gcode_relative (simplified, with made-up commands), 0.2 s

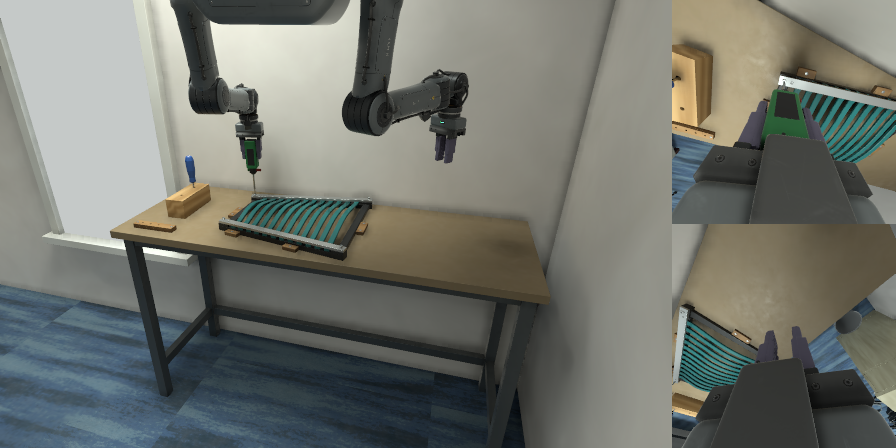R 302 -391 286, 0 0 -100, -61 -79 0, 23. L 445 318 196, 0 -1 -100, 22 -97 0, 46. Base. Camera -970 -414 641, 87 25 -42, 27 -96 0

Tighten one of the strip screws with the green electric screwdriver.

T2 G91 G1 X0.0 Y0.0 Z0.0 A0.0 B0.0 C0.0 S36.7
